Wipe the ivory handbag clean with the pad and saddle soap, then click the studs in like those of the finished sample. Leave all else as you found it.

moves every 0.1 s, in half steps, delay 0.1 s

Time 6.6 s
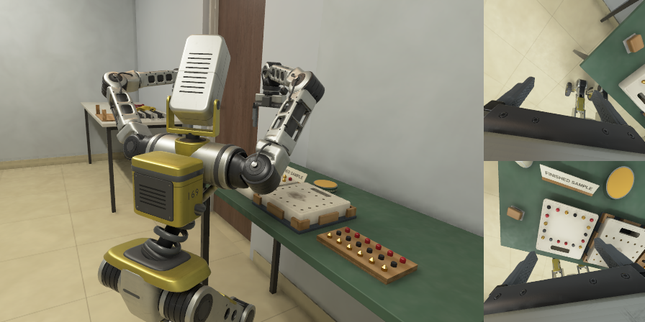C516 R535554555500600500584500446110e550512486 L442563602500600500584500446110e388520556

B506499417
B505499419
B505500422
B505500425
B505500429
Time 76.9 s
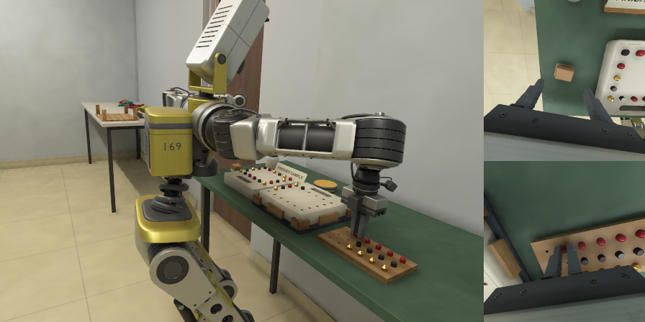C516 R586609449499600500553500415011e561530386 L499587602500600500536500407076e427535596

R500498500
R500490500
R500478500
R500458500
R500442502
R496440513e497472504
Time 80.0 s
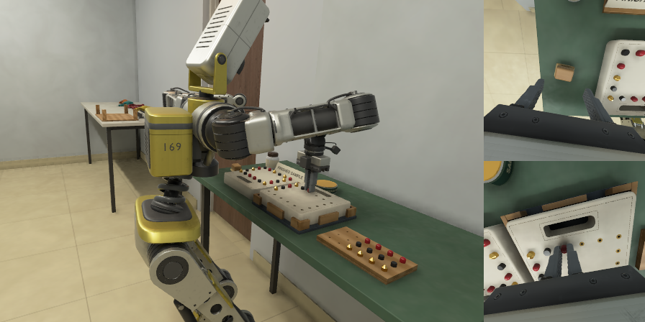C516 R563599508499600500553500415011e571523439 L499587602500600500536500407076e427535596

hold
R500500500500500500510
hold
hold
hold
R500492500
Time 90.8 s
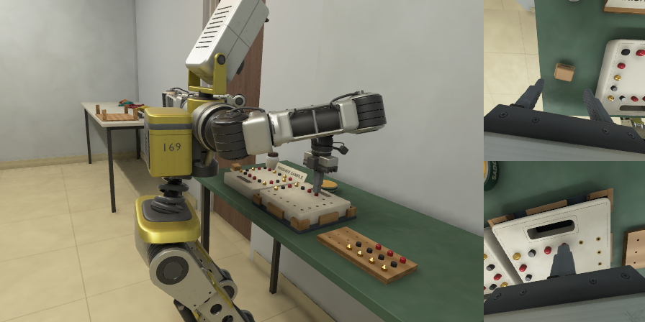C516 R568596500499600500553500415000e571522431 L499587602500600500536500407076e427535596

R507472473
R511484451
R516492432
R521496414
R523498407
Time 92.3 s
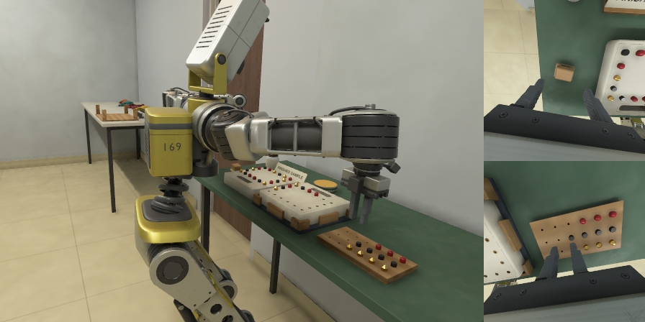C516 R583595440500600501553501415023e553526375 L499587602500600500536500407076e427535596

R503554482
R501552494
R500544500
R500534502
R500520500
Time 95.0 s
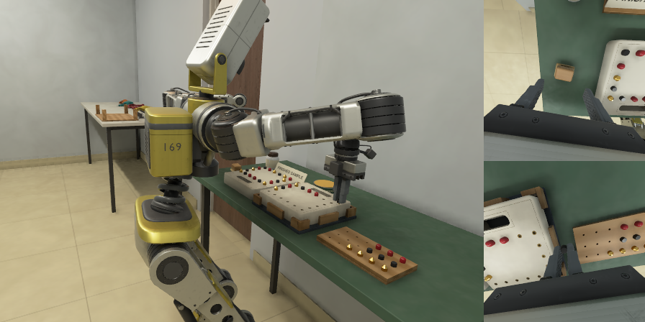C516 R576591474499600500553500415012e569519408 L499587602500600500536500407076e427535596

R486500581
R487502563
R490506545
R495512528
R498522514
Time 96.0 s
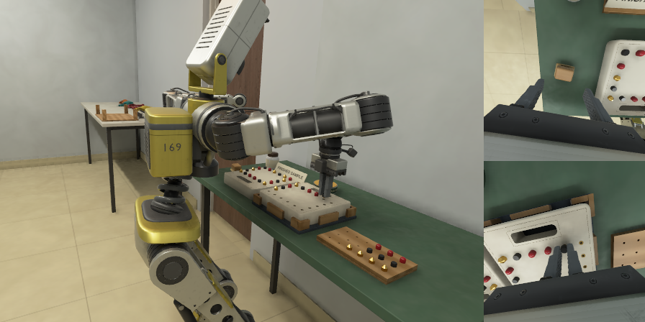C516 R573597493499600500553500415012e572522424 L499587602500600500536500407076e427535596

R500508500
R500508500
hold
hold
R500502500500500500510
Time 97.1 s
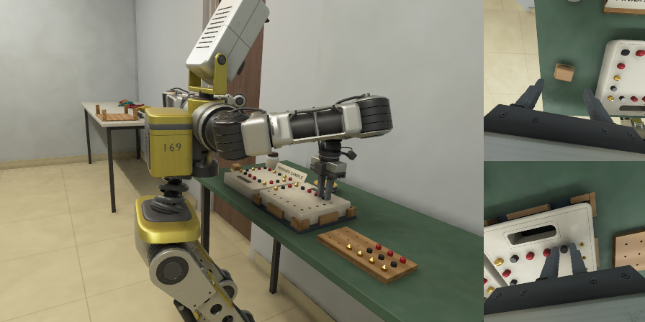C516 R572597493500600500553500415021e572522424 L499587602500600500536500407076e427535596

R500482500
R500494500
hold
R500500500500500500479
hold
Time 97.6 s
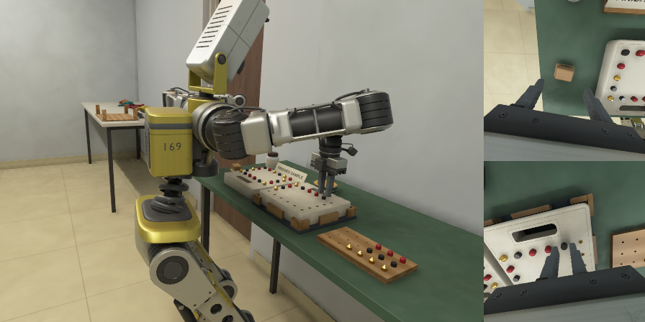C516 R572596493499600500553501415007e571521424 L499587602500600500536500407076e427535596

hold
hold
R500502500
R500512500
R500524500
R500530500
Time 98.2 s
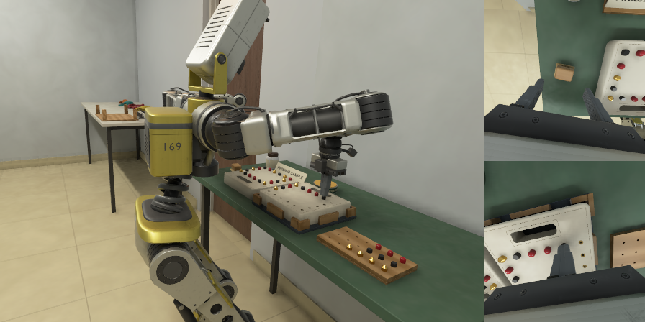C516 R572597493500600500553500415000e572522424 L499587602500600500536500407076e427535596

R500532500
R500534500
hold
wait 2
R500504500
R500478498500500502523
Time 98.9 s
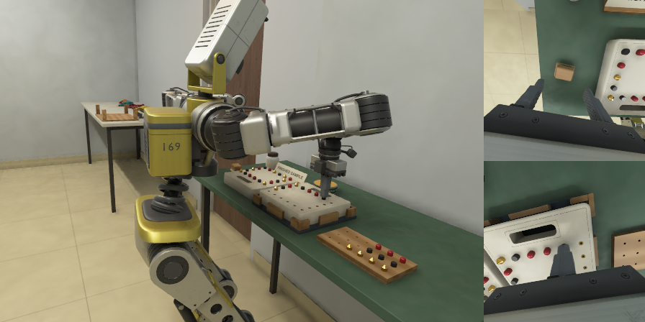C516 R572597493500600500553500415000e572522424 L498587602500600500536500407076e427535596

R500468486
R500470467
R504484442
R506492422e487492427
R505496403e478494407
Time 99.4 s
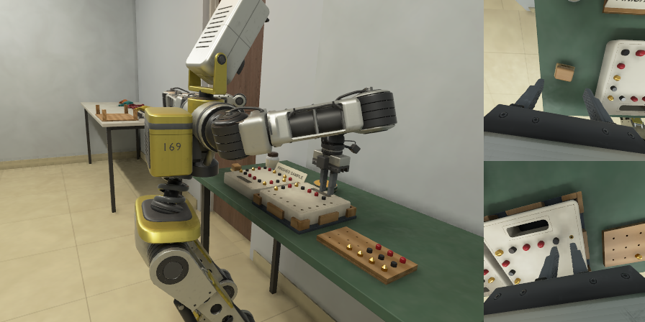C516 R573592484499600500553501415023e570519412 L499587602500600500536500407076e427535596

R505498393e470502397
R505500389
R506500387498500500500
R505500389
R505502391
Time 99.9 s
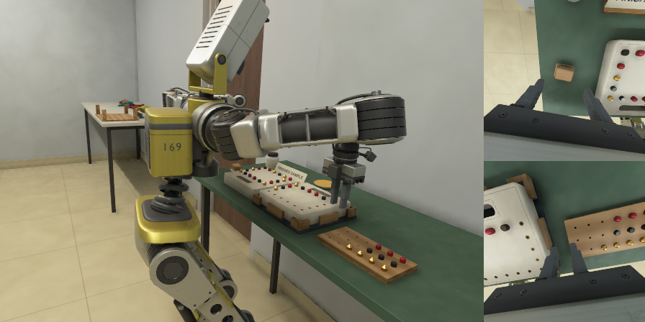C516 R575591456500600501553501415023e558523384 L499587602500600500536500407076e427535596

R505510403
R504518418
R503534440
R501548460e479516480
R502554480
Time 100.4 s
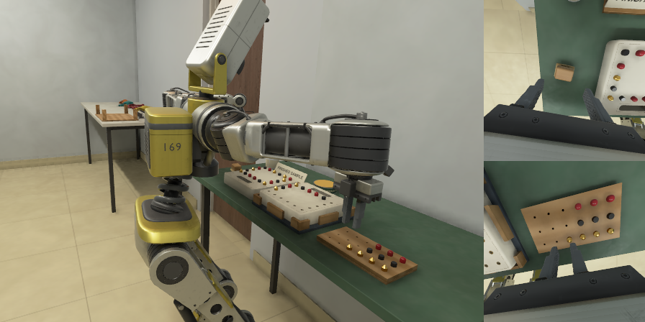C516 R576597434500600500553500415023e546530369 L499587602500600500536500407076e427535596

R501552494
R500544500
R500534502
R500520502
hold
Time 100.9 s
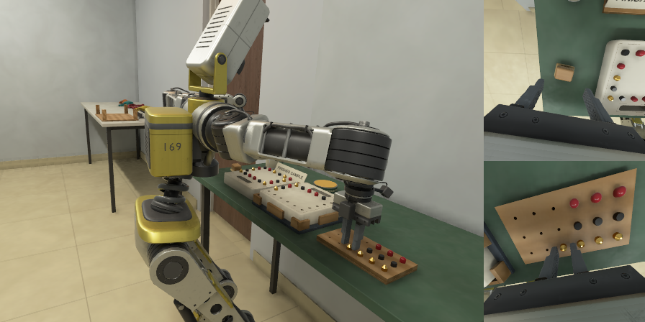C516 R576608433500600500553500415023e548532370 L499587602500600500536500407076e427535596

hold
hold
R500498500500500500477
hold
R500500500
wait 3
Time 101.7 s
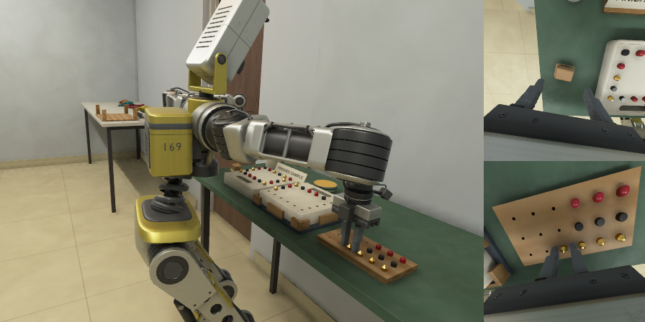C516 R576609433500600500553500415013e548532370 L499587602500600500536500407076e427535596

hold
hold
R500494500
R500486500
R500468500
R500450500
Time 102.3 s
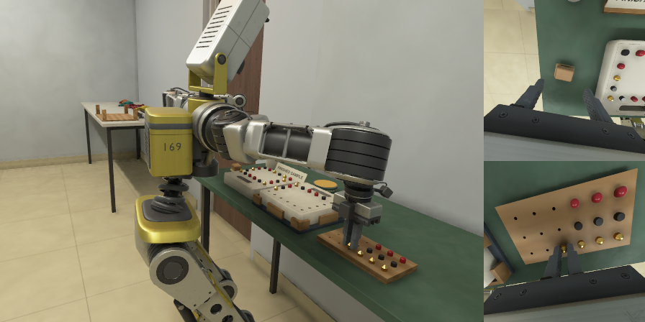C516 R576605433500600500553500415012e547531369 L499587602500600500536500407076e427535596

R501440506
R501444518
R501456539
R501468561e541468544
R502480578e552464562
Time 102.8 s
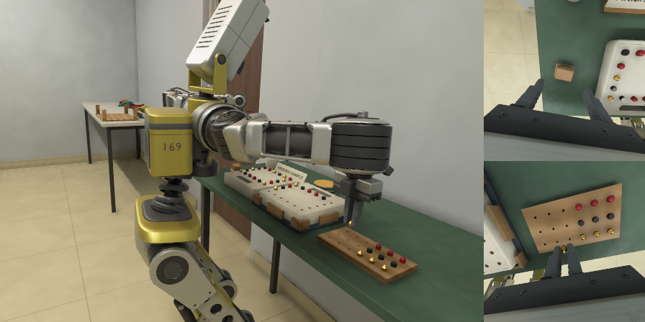C516 R576592443500600500553500415012e551526374 L499587602500600500536500407076e427535596

R502492590e556466575
R503500596e556474585
R503502598e550480586
R503500598e543486589
R503500598e537490592
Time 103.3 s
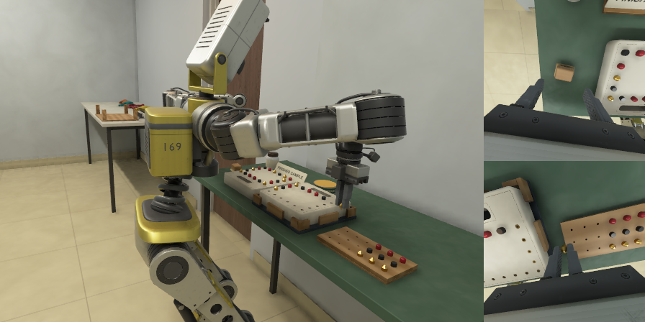C516 R576591465500600499553500415012e565520396 L499587602500600500536500407076e427535596

R502500590e528494582
R502500578e520496573
R502502559
R501506543
R499512526
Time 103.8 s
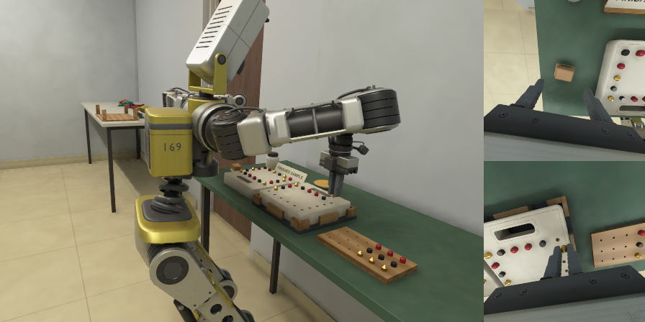C516 R577592484500600500553500415012e570519415 L499587602500600500536500407076e427535596

R500522512
R501524504
R502520502
R500514500
R500510500
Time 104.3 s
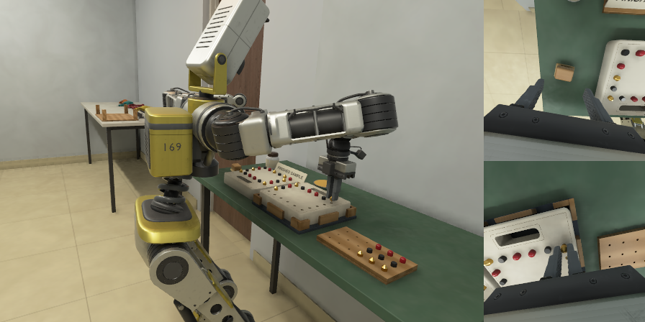C516 R577597486500600500553500415012e571522417 L499587602500600500536500407076e427535596

R500508500
R500508500
R500508500
hold
hold
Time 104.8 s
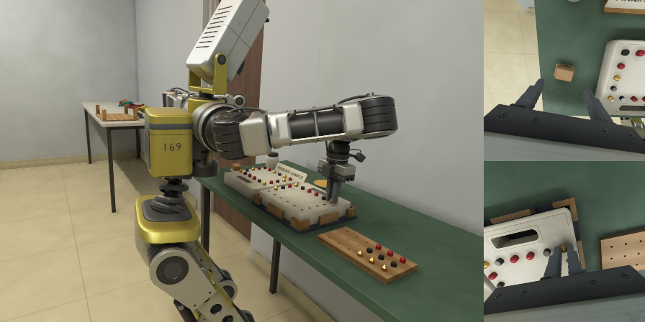C516 R577599486500600500553500415012e571522417 L499587602500600500536500407076e427535596

R500502500500500500510
R500502500500500500509
hold
hold
R500496500
R500482500
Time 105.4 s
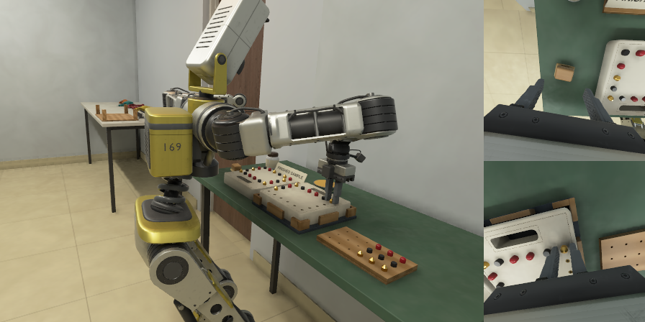C516 R577599486500600500553500415021e571522417 L499587602500600500536500407076e427535596

R500470500
R500476500
hold
hold
R500502500500500500479
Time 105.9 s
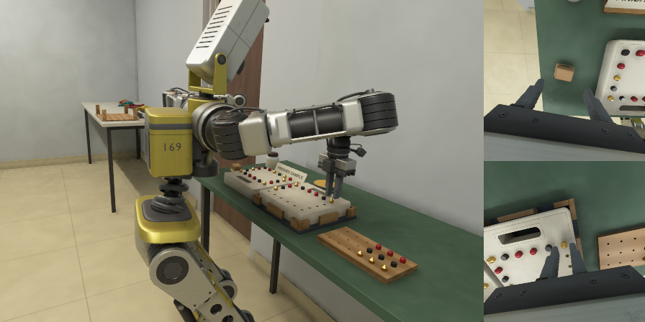C516 R577594486500600500553500415021e571521416 L499587602500600500536500407076e427535596

hold
hold
hold
R500502500
R500512500
R500524500
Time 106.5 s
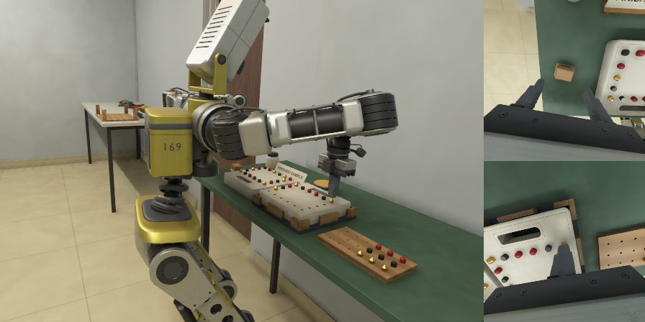C516 R577595486500600500553500415000e571521417 L499587602500600500536500407076e427535596

R500528500
R500532498
R500534498
hold
hold
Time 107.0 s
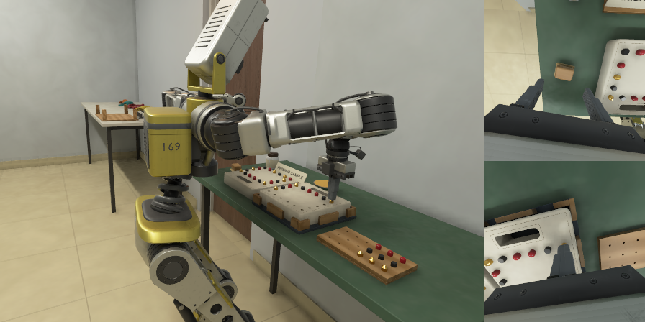C516 R577596486501600501553500415000e571522417 L498587602500600500536500407076e427535596

R500508498
R501486496500500502523e496486497
R502476486500500502500
R505474470
R511484447
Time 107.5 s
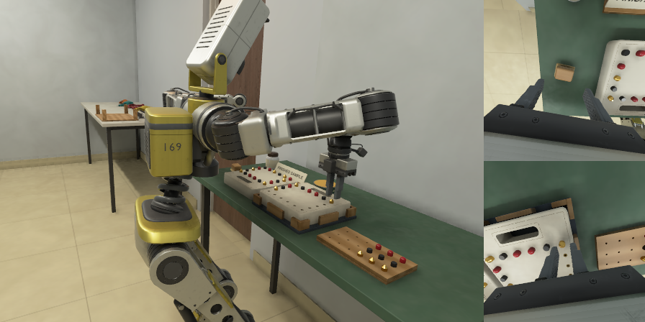C516 R577593483499600500553500415023e570520413 L499587602500600500536500407076e427535596

R515490427
R516496411
R519498402
R520500398e461508410
R520502398e456510415
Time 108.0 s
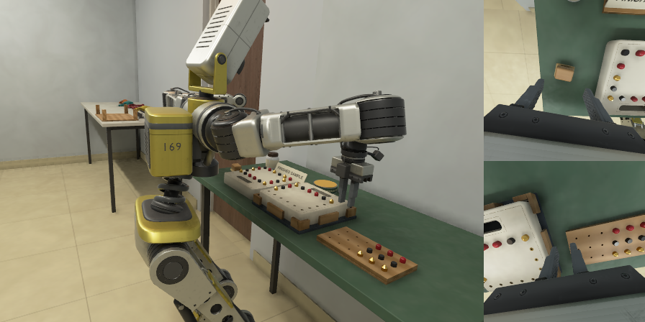C516 R582592460499600500553501415023e563521391 L499587602500600500536500407076e427535596

R520500398e453516421
R518502400e450518426
R516508409
R513518425
R512534445
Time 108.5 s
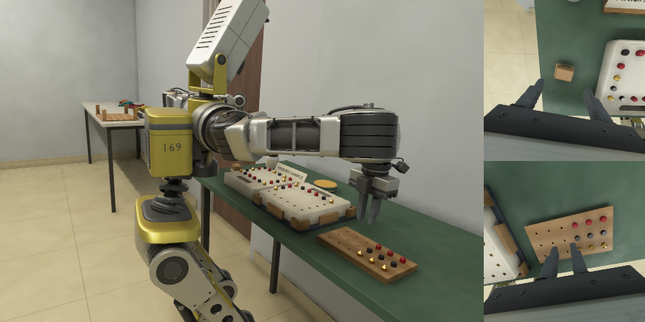C516 R587593435499600500553501415023e551527373 L499587602500600500536500407076e427535596

R509550463
R505554483
R501552494
R500544500
R500534502
